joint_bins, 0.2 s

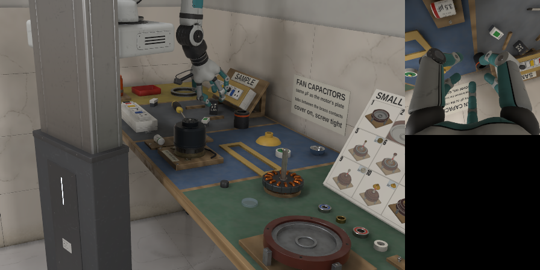R joints 3 39 146 -2 -35 -6, 445 -13 153, 50 -1 -87, 86 9 50, 58, tips 0 -42 147, 33 -11 146, 20 28 146, -20 28 146, -33 -11 146. Torso joints 861. Base. Camera -742 -1060 544, 69 64 -32, 68 -73 2

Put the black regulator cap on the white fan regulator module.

159 124 127 128 141 124 91 128 130 129 133 127 130 131 133 130 125 132 129 124 127 130 128 128 128 128
